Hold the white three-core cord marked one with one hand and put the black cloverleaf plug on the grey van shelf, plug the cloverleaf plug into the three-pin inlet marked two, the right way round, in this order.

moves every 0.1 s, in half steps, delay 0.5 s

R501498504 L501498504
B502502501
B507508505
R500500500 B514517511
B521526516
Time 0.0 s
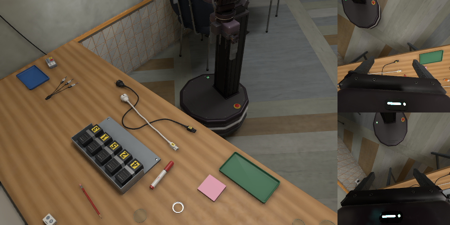C548 R492657571500600500545500411110e482560646 L539657459500600500545500411110e596574507

B527533521
B531540525
B535545528
B538548530
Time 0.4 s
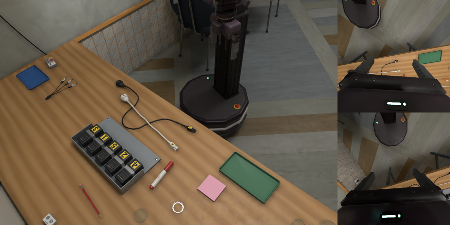C548 R492656569500600500546500411110e482560644 L540656458500600500546500411110e596574506

B540550532
B541552532
B540551532
B538549531
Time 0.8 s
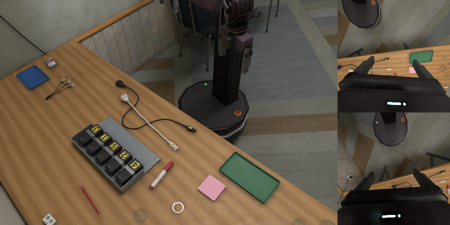C548 R491657544500600500552500415110e476560621 L546657436500600500552500415110e599574491

B536546529
B532541525
B527534521
B522527517
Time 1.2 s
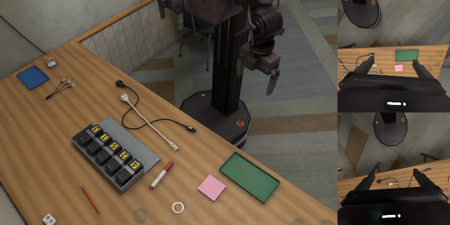C548 R493657510500600500560500420110e471560586 L558657408500600500560500420110e606574468

B516519513
B509511507
hold
hold
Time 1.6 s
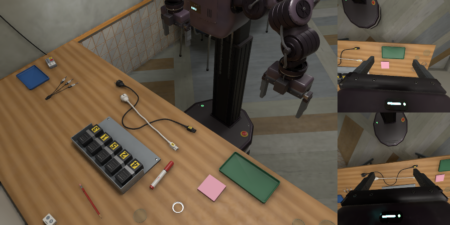C548 R498657480500600501567501425110e469560554 L571657384500600501567501425110e614574448

hold
hold
hold
hold
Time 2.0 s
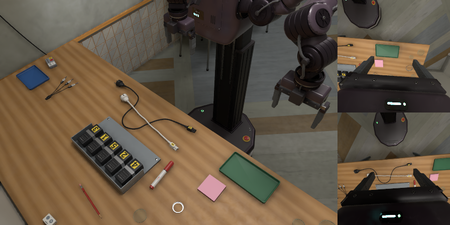C548 R500657469500600501569501428110e469560539 L577657375500600501569501428110e618574439

hold
hold
hold
hold
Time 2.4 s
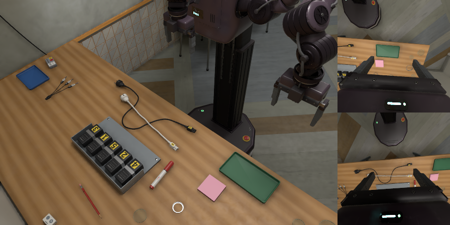C548 R500657470500600500569500428110e469560539 L576657376500600500569500428110e618574439

E495502
E474508
E443519
E410529
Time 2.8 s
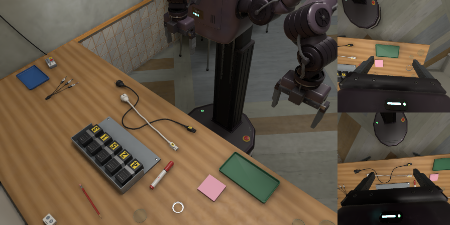C548 R500657470500600500569500428110e469560538 L577657376500600501569500428110e618574438

E389536
E385537
E400533
E431523
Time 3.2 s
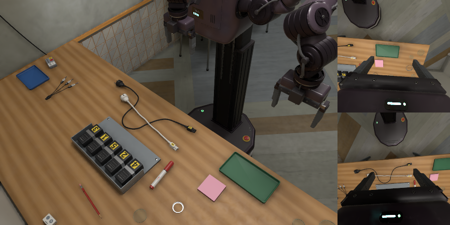C548 R500657470500600500569500428110e469560538 L577657376500600500569500428110e618574438

hold
hold
hold
hold
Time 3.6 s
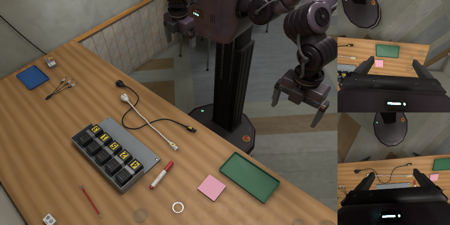C548 R500657470500600500569500428110e469560538 L577657376500600500569500428110e618574438

hold
hold
R499500504
R493506504499506499500
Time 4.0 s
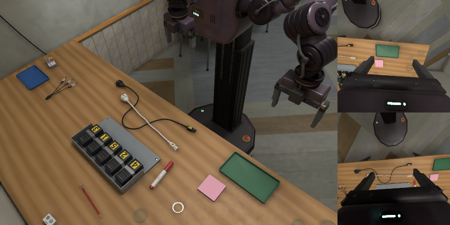C548 R500657470500600500569500428110e469560538 L577657376500600500569500428110e618574438

R483514506500512497491
R467524507500520494500
R455534508499530493485
R446542511499534493500
R445544513500536492478
R445542510500536492500
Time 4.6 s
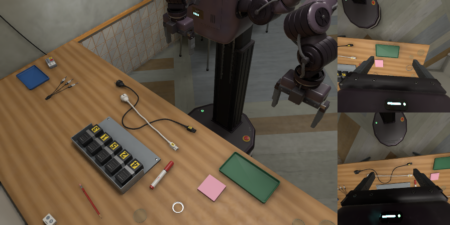C548 R499658470501600500567500426110e468560539 L577657376500600500569500428110e618574438

R445542510499536493493
R445544510499536493500
R445544510499536493493
R445542510499536493500
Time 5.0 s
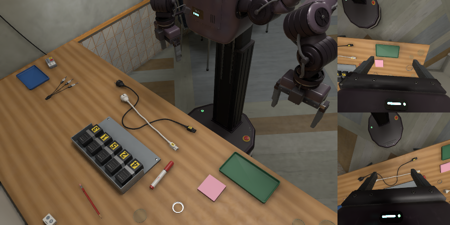C548 R489666471506600499548497413089e460564540 L576657376500600500569500428110e618574438

R445542510499536493493e450552518
R443542508497536492500e441568523
R443544508497536492493e445572527
R443544508499536493500e458566523
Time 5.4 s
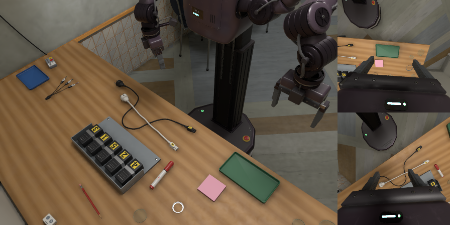C548 R477676473512599497522494403075e450571542 L577657376500600500569500428110e618574438

R445542510500536492494e463564525
R446540508500536492500e469560528
R446542508499536493493e475562528
R443544508499536493500
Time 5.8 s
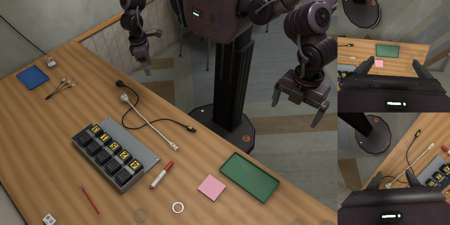C548 R466684474516598492498492400067e439583547 L577657376500600501569500428110e618574438

R443544508499536493493
R448544507499536493500e486548523
R455546506499536493496e487554518
R462554504499536493500e492544508
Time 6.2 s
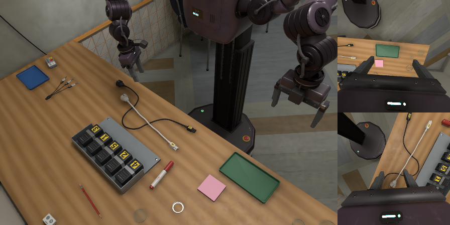C548 R452695476520597486467494406048e430597554 L577657376500600501569500428110e618574438

R470560501499534493500
R482564499499528493500
R493562496499524496500
R500546497499516496500
